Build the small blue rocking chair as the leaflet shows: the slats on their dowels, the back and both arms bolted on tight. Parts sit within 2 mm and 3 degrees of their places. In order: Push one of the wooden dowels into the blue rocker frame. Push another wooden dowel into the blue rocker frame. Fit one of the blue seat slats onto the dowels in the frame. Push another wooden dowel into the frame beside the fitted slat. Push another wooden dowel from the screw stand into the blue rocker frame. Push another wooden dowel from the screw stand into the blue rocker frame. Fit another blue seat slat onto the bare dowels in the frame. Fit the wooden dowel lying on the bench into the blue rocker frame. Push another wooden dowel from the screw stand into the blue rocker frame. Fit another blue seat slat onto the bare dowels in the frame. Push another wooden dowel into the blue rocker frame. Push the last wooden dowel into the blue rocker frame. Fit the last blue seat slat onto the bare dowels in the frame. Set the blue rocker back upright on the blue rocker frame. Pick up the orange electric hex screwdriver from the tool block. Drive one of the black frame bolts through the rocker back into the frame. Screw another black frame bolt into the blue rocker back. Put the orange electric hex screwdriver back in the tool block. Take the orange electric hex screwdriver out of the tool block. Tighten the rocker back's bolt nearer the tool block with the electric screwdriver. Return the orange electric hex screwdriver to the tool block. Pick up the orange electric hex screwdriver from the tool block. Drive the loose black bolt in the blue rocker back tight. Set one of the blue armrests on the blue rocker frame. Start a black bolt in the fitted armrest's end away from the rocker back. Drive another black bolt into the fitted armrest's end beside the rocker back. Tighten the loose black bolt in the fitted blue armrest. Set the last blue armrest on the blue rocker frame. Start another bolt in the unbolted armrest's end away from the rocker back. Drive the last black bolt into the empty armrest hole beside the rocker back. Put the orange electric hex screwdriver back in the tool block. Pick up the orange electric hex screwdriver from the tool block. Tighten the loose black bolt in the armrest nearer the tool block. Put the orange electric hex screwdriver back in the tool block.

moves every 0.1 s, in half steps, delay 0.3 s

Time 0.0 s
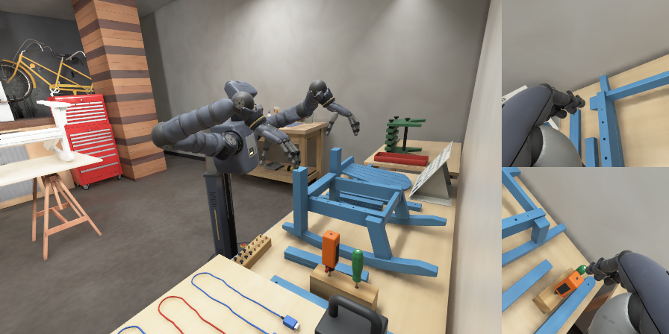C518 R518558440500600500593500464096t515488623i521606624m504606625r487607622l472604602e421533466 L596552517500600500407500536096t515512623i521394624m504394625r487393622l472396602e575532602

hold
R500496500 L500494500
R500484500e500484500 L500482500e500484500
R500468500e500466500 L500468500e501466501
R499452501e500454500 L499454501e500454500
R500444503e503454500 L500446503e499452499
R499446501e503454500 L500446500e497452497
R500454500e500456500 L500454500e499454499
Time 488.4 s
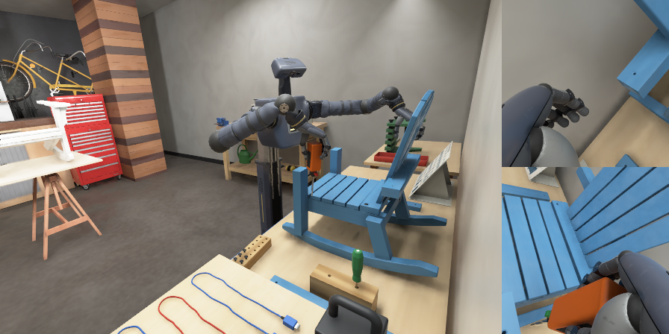C518 R549566470500600500600500508037t515520624i521571625m504574625r487566621l473568609e461546500 L681566537500600500448500585073t515497624i521409626m504409625r487409621l472407608e678538636

R405548476500488500500
R407550475499490501500
R407550475499490501500
R407550475499488501500
R407550475499488499500
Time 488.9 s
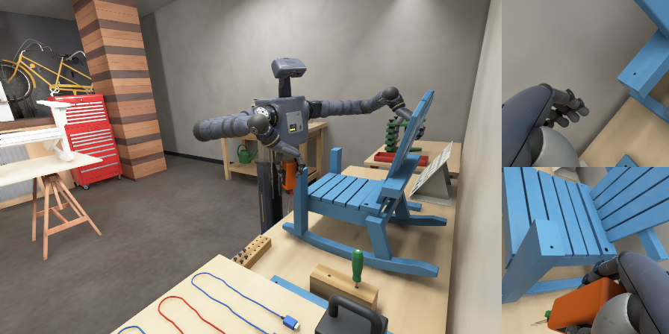C518 R524579463500600499599500517037t515520624i521571625m504574625r487566621l473568609e446535512 L681566537500600500448500585073t515497624i521409626m504409625r487409621l472407608e678538636

R407552475500488500500
R407550475499488501500
R408550476499488501500
R412548478499490501500
R425548482499490501500
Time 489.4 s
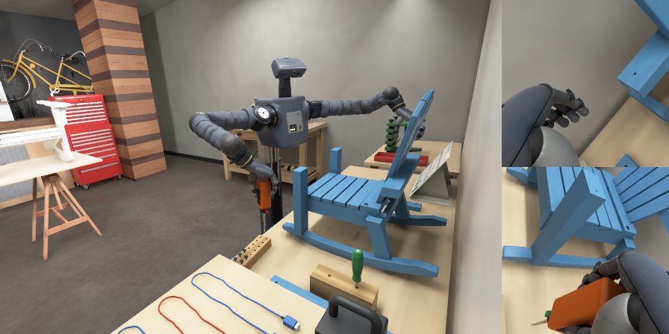C518 R499594456501600499596500527037t515520624i521571625m504574625r487566621l473568609e443530515 L681566537500600500448500585073t515497624i521409626m504409625r487409621l472407608e678538636

R452546489
R479540496
R496524499
hold
hold
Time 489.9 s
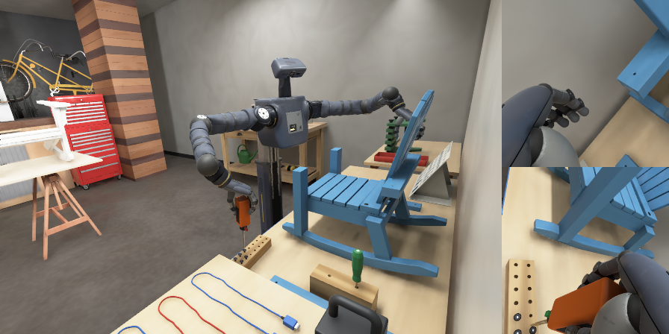C518 R483607452501600498594500533037t515520624i521571625m504574625r487566621l473568609e444534513 L681566537500600500448500585073t515497624i521409626m504409625r487409621l472407608e678538636

hold
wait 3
R503496500
hold
hold
hold
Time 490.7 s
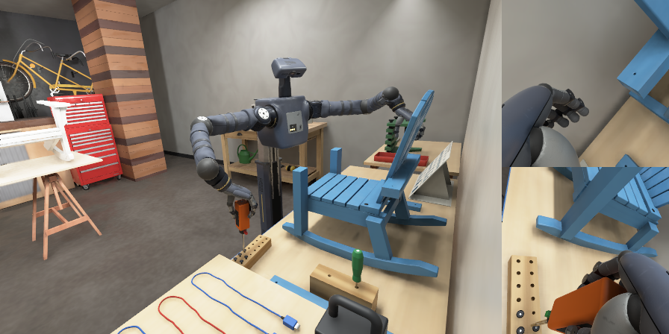C518 R483608452500600498594501533037t515520624i521571625m504574625r487566621l473568609e445535513 L681566537500600500448500585073t515497624i521409626m504409625r487409621l472407608e678538636

R499506499496500493500
R497512497491500489500
R494510497
R497504500497500497500
hold
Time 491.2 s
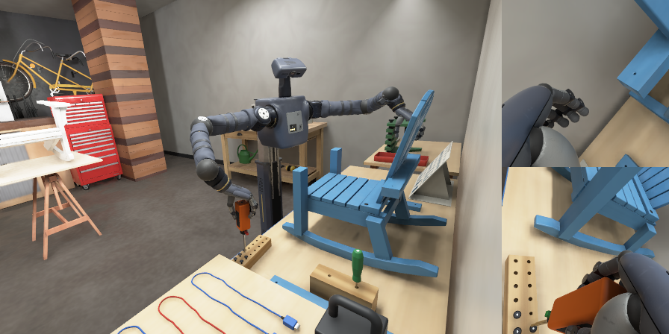C518 R483609451504600495594498534037t515520624i521571625m504574625r487566621l473568609e445534513 L681566537500600500448500585073t515497624i521409626m504409625r487409621l472407608e678538636

hold
hold
R499498499
hold
R501500499
R501504499
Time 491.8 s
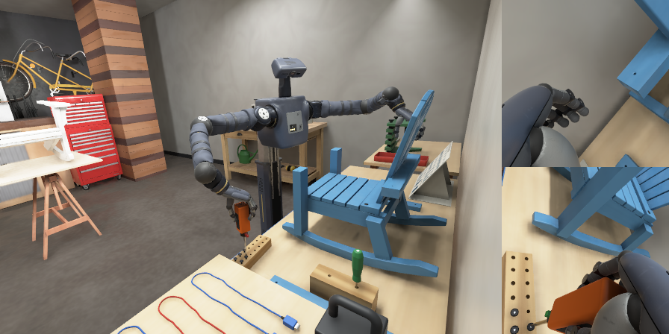C518 R483610451505600494594497534037t515520624i521571625m504574625r487566621l473568609e445534513 L681566537500600500448500585073t515497624i521409626m504409625r487409621l472407608e678538636

R500506500
R500508503
R500506503
hold
R500504500
